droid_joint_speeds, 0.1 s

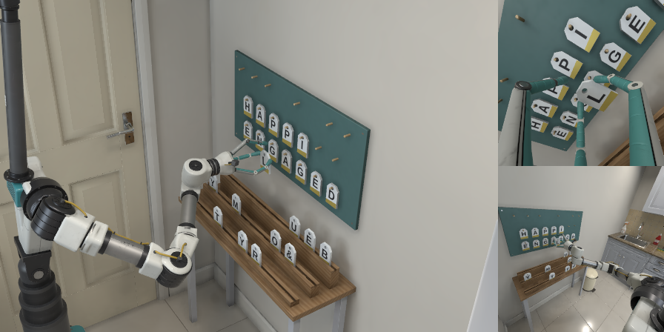R joints 63 33 -60 103 -14 -59 -109, 847 -116 373, 100 4 -4, -4 0 -100, 60, tips 0 -36 199, 32 18 199, -32 17 200. Torso joints 258. Base. Camera -220 -1792 1536, 44 73 -52, 86 -51 1

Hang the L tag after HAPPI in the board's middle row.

[0.13, 0.36, 0.15, -0.08, 0.34, 0.37, -0.10, 0.74, 0.000, 0.000, 0.000, 0.000, 0.000, 0.000, 0.000, 0.000, 0.000, 0.000, 0.000, 0.000, 0.00]
